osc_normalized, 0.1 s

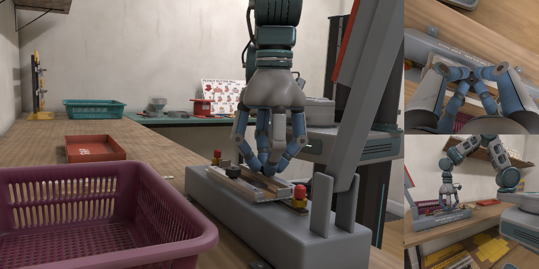R 468 253 98, 0 0 -100, 49 87 0, 18, tips 0 -18 157, 19 0 157, 0 19 157, -19 0 157. Camera 871 664 230, -54 -83 -15, -84 54 3

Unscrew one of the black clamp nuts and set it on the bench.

[0.001, -0.003, 0.000, -0.001, 0.000, 0.321, 0.96, 0.000, 0.000, 0.000, 0.000, 0.000, 0.000, 0.000, 0.000, 0.000, 0.000, 0.000, 0.000]
